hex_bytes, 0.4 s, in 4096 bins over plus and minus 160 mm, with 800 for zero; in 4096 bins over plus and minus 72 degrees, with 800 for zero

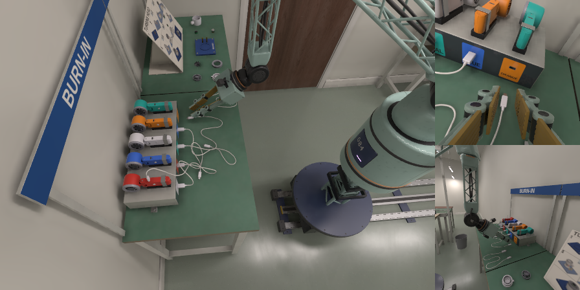R -109 836 707, -77 63 -10, -24 -14 96, 29. Base. Camera 892, -1 85 52, 100 1 0

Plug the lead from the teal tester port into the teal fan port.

76F7D59197FC80284CDBA800800800
